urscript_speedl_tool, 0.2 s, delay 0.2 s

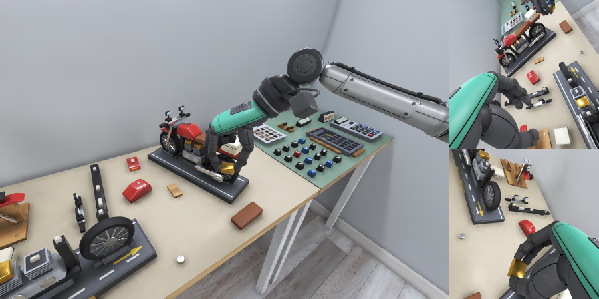R 20 243 324, -3 100 0, -100 -3 8, 23, tips 16 23 125, 24 60 126, 7 61 125, -10 43 56, -22 41 51. L -376 136 162, 0 100 0, -65 0 -76, 38, tips 14 -20 124, 24 -73 125, 6 -73 125, -10 -40 66, -21 -39 59. Base. Camera 424, 4 54 84, 100 -7 0

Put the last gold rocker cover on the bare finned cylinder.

speedl(in_tool([0.164, 0.179, 0.007, -0.01, -0.02, 0.63]), a=5) # right
rq_move(234) # right
set_thumb([0.000, 0.000, 0.000]) # right
set_index([0.000, 0.000, 0.000]) # right
set_middle([0.000, 0.000, 0.000]) # right
set_ring([0.000, 0.000, 0.000]) # right
set_little([0.000, 0.000, 0.000]) # right
speedl(in_tool([0.000, 0.000, 0.000, 0.00, 0.00, 0.00]), a=5) # left
rq_move(156) # left
set_thumb([0.000, 0.000, 0.000]) # left
set_index([0.000, 0.000, 0.000]) # left
set_middle([0.000, 0.000, 0.000]) # left
set_ring([0.000, 0.000, 0.000]) # left
set_little([0.000, 0.000, 0.000]) # left
set_base([0.000, 0.000, 0.00])
